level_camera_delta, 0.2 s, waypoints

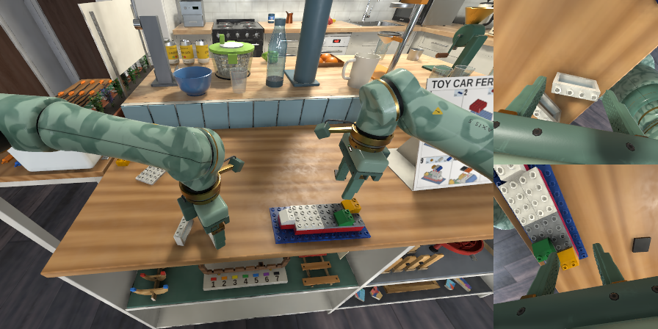R 230 344 308, -1 100 0, 10 0 100, 48. L -80 393 230, 0 100 0, 54 1 -84, 81. Base. Head 10 42. Camera 434, 0 67 74, 100 0 0

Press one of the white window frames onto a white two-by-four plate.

R500500500 L500507501500500500501 B500500500
